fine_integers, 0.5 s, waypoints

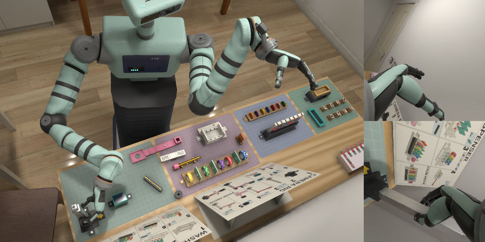R 657 -255 162, 27 -82 -50, 95 30 2, 19, tips 12 22 104, 18 54 105, 3 54 105. L 492 348 659, 99 -6 -12, -7 -100 -3, 81, tips 13 10 103, 18 -89 104, 3 -89 105. Base. Camera 854 -74 1172, -46 19 -87, 13 98 14
65721,-25453,16206,13009,17577,-7260,1946,1239,2194,10419,1778,5352,10541,336,5447,10533,49196,34802,65935,23400,-1109,20663,8060,1269,1027,10333,1784,-8897,10429,340,-8945,10526,0,0,0

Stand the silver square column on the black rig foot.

65665,-25407,14995,13104,17610,-7488,447,1378,3422,10104,1724,4388,10244,342,5133,10422,49201,34826,65924,23363,-1086,20649,8060,1268,1024,10334,1784,-8896,10429,340,-8945,10527,-16,35,1
